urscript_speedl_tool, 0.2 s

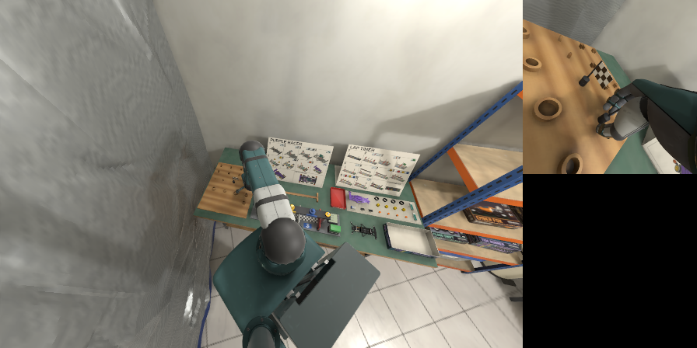R -108 1025 671, -2 99 14, -28 -13 95, 29, tips 15 25 125, 24 69 125, 6 69 125. Base. Camera 1053, 0 81 59, 100 0 0

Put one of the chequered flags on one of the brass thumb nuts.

speedl(in_tool([0.000, -0.001, 0.003, 0.00, 0.00, 0.00]), a=5)
rq_move(197)
set_thumb([0.000, 0.033, 0.000])
set_index([0.000, -0.020, 0.001])
set_middle([0.000, -0.026, 0.000])
set_base([0.000, 0.000, 0.00])
